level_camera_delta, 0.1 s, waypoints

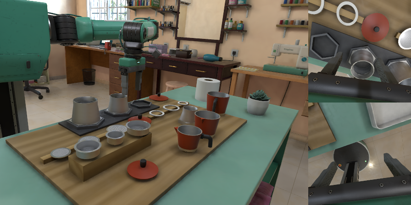R -521 70 498, 0 100 -1, -74 0 -67, 110. L -73 215 816, -1 100 0, -47 0 -88, 78. Base. Camera 337, 2 31 95, 100 -6 0

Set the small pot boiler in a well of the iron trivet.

R501500500501500500500 L532500495500500500494 B500500500
